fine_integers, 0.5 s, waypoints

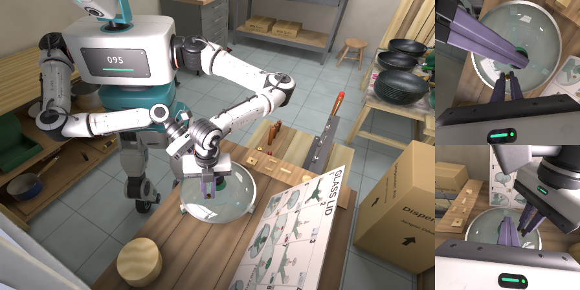R 369 330 120, 43 71 -56, 86 -52 0, 0. L 421 306 78, 0 0 -100, -13 99 0, 13. Base. Camera 834 355 716, -70 -4 -71, -5 100 0
36861,33015,12007,-21100,-11925,-11289,0,42052,30561,7813,2064,-31311,-31,1252,0,0,0

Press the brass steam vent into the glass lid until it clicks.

36989,32923,11130,-21292,-11989,-11090,48,42096,30586,6948,2195,-31284,-13,34,4,1,-9
